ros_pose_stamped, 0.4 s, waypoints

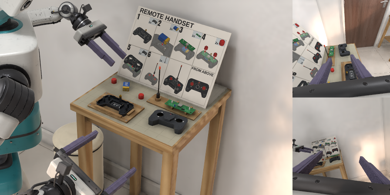R 274 -341 244, 82 56 -7, 50 -78 -38, 128. L 467 246 183, 52 -70 -49, -79 -62 4, 64. Base. Camera 1 -1267 1051, 30 78 -55, 94 -34 4
right_pose: {position: {x: 0.2736, y: -0.3414, z: 0.2441}, orientation: {x: -0.727, y: -0.074, z: -0.600, w: 0.325}}
right_gripper: {position: 0.1280}
left_pose: {position: {x: 0.4671, y: 0.2464, z: 0.1828}, orientation: {x: 0.780, y: -0.370, z: 0.445, w: 0.236}}
left_gripper: {position: 0.0641}
base: {forward: 0.0000, left: 0.0000, turn_left: 0.000}

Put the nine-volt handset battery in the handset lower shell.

right_pose: {position: {x: 0.2737, y: -0.3413, z: 0.2440}, orientation: {x: -0.728, y: -0.074, z: -0.600, w: 0.325}}
left_pose: {position: {x: 0.5008, y: 0.3092, z: 0.1024}, orientation: {x: 0.887, y: -0.218, z: 0.395, w: 0.100}}
base: {forward: -0.0001, left: 0.0000, turn_left: 0.000}
